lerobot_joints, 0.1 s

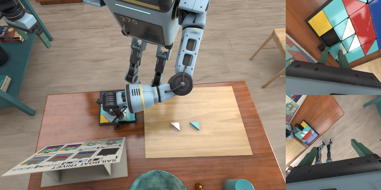R joints 137 53 -88 101 109 -107 51, 461 -294 408, 0 0 -100, 0 -100 0, 110. L joints 85 15 -77 75 62 -89 -49, 532 64 44, 0 1 -100, -95 30 1, 30. Torso joints 439. Camera 748 328 918, -40 -20 -89, -41 91 -2
{"right_j1.pos": 136.8, "right_j2.pos": 53.5, "right_j3.pos": -88.3, "right_j4.pos": 101.4, "right_j5.pos": 108.7, "right_j6.pos": -107.3, "right_j7.pos": 51.0, "right_grip.pos": 100, "left_j1.pos": 84.9, "left_j2.pos": 14.5, "left_j3.pos": -76.8, "left_j4.pos": 75.3, "left_j5.pos": 62.2, "left_j6.pos": -89.0, "left_j7.pos": -49.3, "left_grip.pos": 28, "t1.pos": 439.0}

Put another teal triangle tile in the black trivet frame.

{"right_j1.pos": 136.8, "right_j2.pos": 53.5, "right_j3.pos": -88.3, "right_j4.pos": 101.4, "right_j5.pos": 108.7, "right_j6.pos": -107.3, "right_j7.pos": 51.0, "right_grip.pos": 100, "left_j1.pos": 84.4, "left_j2.pos": 14.6, "left_j3.pos": -76.9, "left_j4.pos": 75.1, "left_j5.pos": 61.9, "left_j6.pos": -88.4, "left_j7.pos": -49.4, "left_grip.pos": 23, "t1.pos": 439.0}
